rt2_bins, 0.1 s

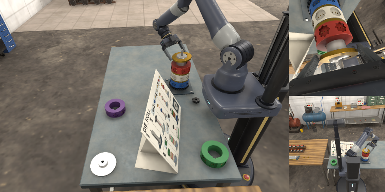R 277 -278 228, -45 61 -65, -83 -55 6, 107. Base. Camera 495 778 815, 0 -76 -65, -100 3 -4

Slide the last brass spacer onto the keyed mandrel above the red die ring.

0 128 128 128 128 128 126 26 128 128 128
